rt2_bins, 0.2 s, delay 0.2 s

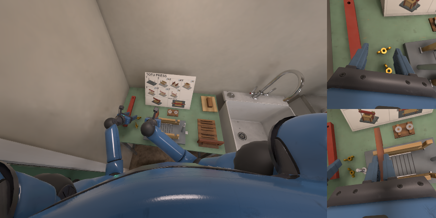R 450 -4 185, 62 -19 -77, -29 -96 0, 13. L 551 181 103, 60 -39 -70, -54 -84 1, 60. Base. Camera 99 -9 870, 53 -8 -85, -14 -99 0

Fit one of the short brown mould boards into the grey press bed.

0 128 128 128 128 128 128 254 128 128 128 128 128 128 91 128 128 128
